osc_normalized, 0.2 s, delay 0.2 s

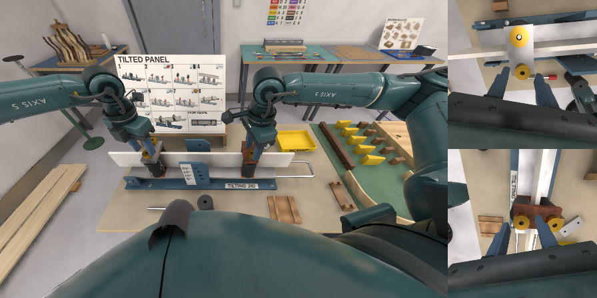R 380 -187 195, 1 0 -100, 100 4 1, 45. L 467 142 200, 1 0 -100, -54 -84 0, 45. Base. Head -15 49. Camera 104 -20 552, 64 -17 -75, -26 -97 0

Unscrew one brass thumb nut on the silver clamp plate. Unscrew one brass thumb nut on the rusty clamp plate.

[0.002, -0.002, -0.021, 0.000, 0.000, 0.000, 0.19, 0.000, 0.000, -0.025, 0.000, 0.000, 0.000, 0.19, 0.000, 0.000, 0.000, 0.000, 0.000]
